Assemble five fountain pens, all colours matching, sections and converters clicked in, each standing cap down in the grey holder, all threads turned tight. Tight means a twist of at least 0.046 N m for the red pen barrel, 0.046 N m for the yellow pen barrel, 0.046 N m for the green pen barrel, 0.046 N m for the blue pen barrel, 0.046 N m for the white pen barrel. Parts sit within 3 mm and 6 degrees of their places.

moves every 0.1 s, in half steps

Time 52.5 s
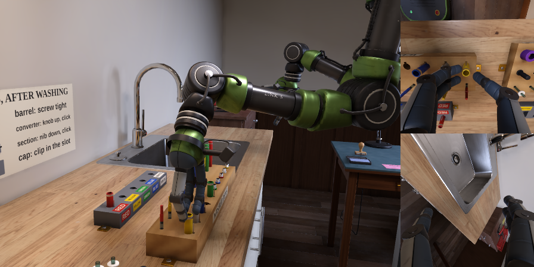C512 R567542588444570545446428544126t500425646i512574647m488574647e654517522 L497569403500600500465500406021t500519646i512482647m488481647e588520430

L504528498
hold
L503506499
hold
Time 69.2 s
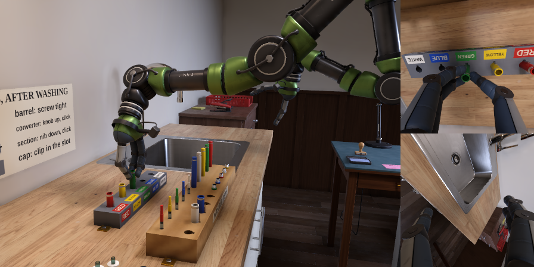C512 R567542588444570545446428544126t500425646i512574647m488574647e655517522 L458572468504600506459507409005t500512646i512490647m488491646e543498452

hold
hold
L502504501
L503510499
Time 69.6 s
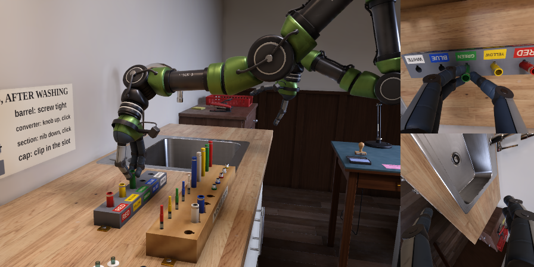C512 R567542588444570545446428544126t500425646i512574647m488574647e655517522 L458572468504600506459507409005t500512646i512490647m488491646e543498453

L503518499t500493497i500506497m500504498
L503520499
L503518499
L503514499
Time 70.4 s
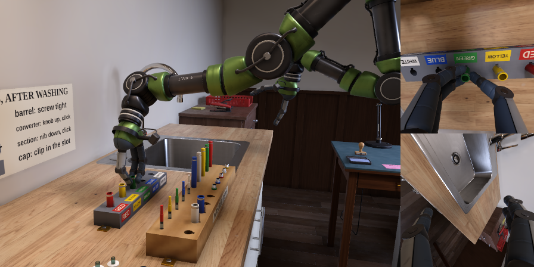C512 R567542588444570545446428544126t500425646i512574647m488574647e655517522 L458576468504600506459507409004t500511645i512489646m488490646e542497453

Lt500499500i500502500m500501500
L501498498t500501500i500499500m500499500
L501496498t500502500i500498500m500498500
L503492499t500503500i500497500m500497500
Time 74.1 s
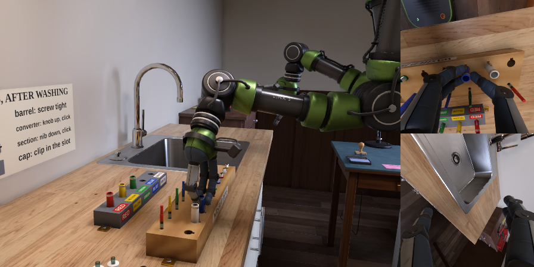C512 R567542588444570545446428544126t500425646i512574647m488574647e654517522 L503572426500600500453500412006t500513646i512490648m488489647e597521433

L501498498t500496498i500504498m500502499
L501492498t500492497i500507497m500504498
L501482498t500492497
L503462499m500505498
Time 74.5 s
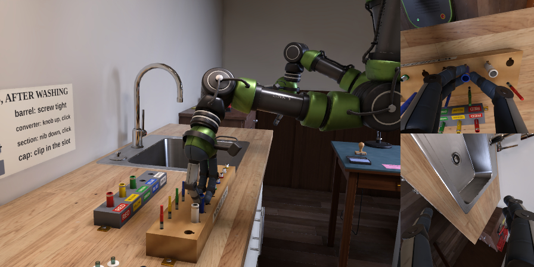C512 R567542588444570545446428544126t500425646i512574647m488574647e654517522 L503571426500600500453500412005t500512645i512490647m488489647e597521433

L502444501
L497426508501500503500
L491418518502500504500
L482420536504500505500
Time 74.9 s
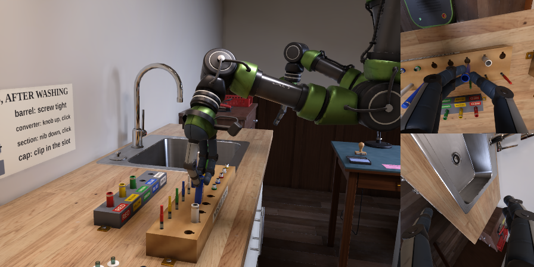C512 R567542588444570545446428544126t500425646i512574647m488574647e654517522 L502559428499600501453500412005t500511645i512490647m488489647e595521433

L472430553506500506500
L459444578507502507500t500496499i500505498m500504498
L446458598508502510500
L438476612510502511500
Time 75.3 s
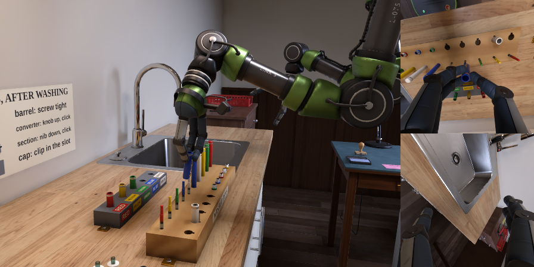C512 R567542588444570545446428544126t500425646i512574647m488574647e654517522 L495551440494600505452501412005t500512646i512490647m488490647e588520435

L435490620510500511500m500503499
L434504621511500512500
L434512621511500512500
L433522619512502515500t500494498
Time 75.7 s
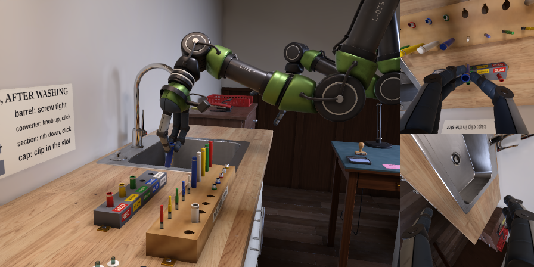C512 R567542588444570545446428544126t500425646i512574647m488574647e654517522 L483551460488599510452503412005t500512646i512490647m488489647e578518440

L434530617510502514500t500494497i500506497m500504498
L438540612511502512500t500493497m500505498
L442546605510500511500
L454550585509500508500t500494498
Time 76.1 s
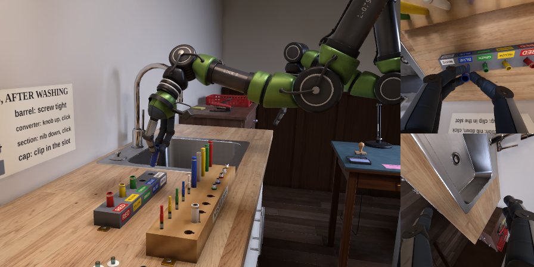C512 R567542588444570545446428544126t500425646i512574647m488574647e655517522 L472558479482597515451505413005t500511645i512490647m488489647e569514447

L468550563506500506500
L482542536
L491530518502500504500
L497518505
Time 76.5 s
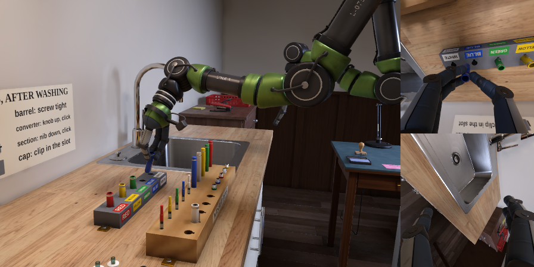C512 R567542588444570545446428544126t500425646i512574647m488574647e655517522 L468565485480596517451505413005t500512645i512490647m488490647e565512451

hold
hold
hold
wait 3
L500498493
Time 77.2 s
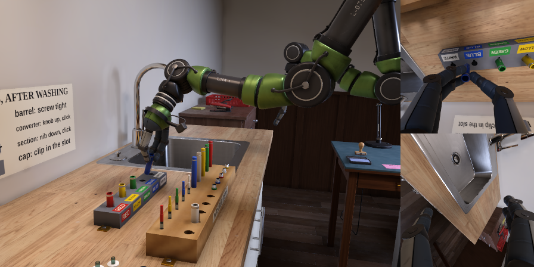C512 R567542588444570545446428544126t500425646i512574647m488574647e655517522 L468566485479596518451505413005t500512645i512490647m488490647e565512451

L494500487
L488504481498500499500
L485508479497500498500
L487512483
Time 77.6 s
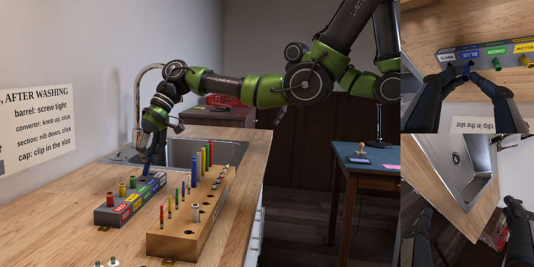C512 R567542588444570545446428544126t500425646i512574647m488574647e655517522 L467566483480597517451505413005t500512645i512490647m488490647e564511451

L491512488
L497512493
L499510497
L504506498
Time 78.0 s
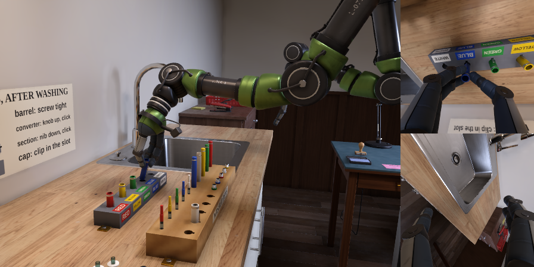C512 R567542588444570545446428544126t500425646i512574647m488574647e655517522 L465569481480597516451505413005t500512645i512490647m488490647e563511451

L507504497
L507504497
L505504496499500497500
L497504501494500487500
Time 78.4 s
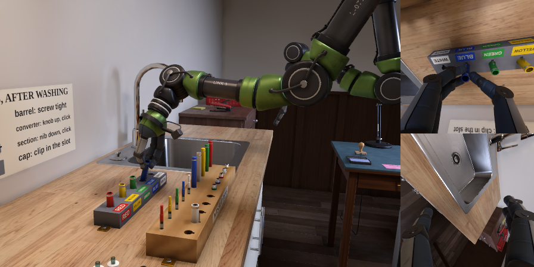C512 R567542588444570545446428544126t500425646i512574647m488574647e655517522 L466570481481597516451505413005t500512645i512490647m488490647e564511450

L489502507487500475500
L479502511481500467500t500495498i500505498
L477504514480500464500t500496499i500504499m500504499
L482506510484498469500t500495498m500504498
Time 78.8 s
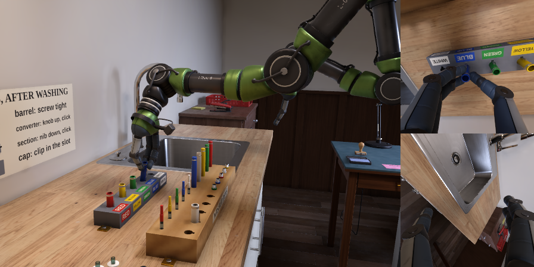C512 R567542588444570545446428544126t500425646i512574647m488574647e655517522 L464571482496600508452505413005t500512645i512490647m488490646e552503456

L489508507488498478500i500505498m500505498
Lt500494498i500506498
Lt500496498i500505498m500504498
hold
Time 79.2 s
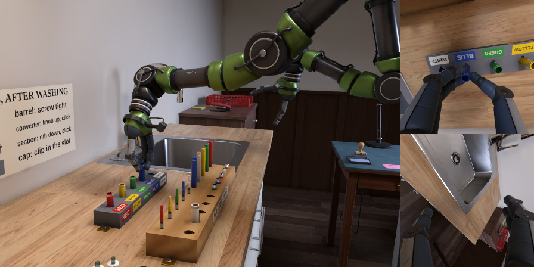C512 R567542588444570545446428544126t500425646i512574647m488574647e655517522 L462572483506600502453505412005t500512645i512490647m488490646e543495461

hold
L503500499m500503499
hold
L503504499
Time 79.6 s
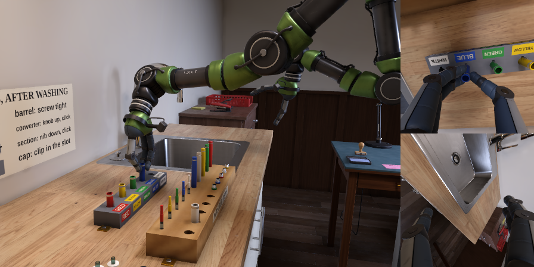C512 R567542588444570545446428544126t500425646i512574647m488574647e655517522 L462572483506600502453505412005t500512645i512490647m488490646e543495461

L504508498
L504514498
L504518498
L501518498
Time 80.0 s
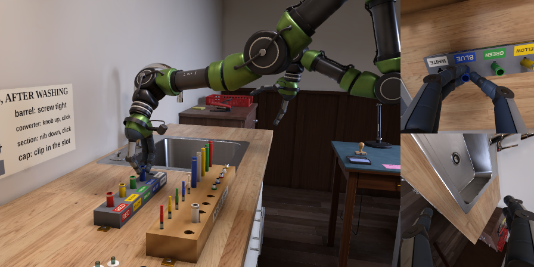C512 R567542588444570545446428544126t500425646i512574647m488574647e655517522 L462574483506600502453505412005t500512645i512490647m488490646e543494461

L501516498
L501510498
hold
hold
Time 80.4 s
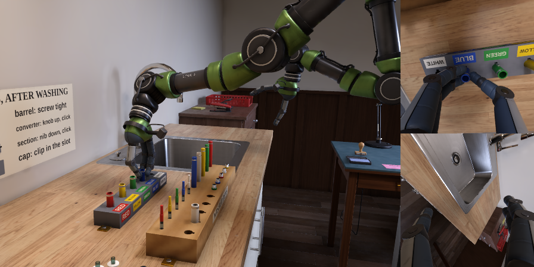C512 R567542588444570545446428544126t500425646i512574647m488574647e655517522 L462576483505600502453505412005t500512645i512490647m488490646e542493461

hold
Lt500498499i500502499m500502499
L503498499t500501500i500500501m500501500
Lt500502500i500498500m500498500
L501496498t500503500i500497500m500497500
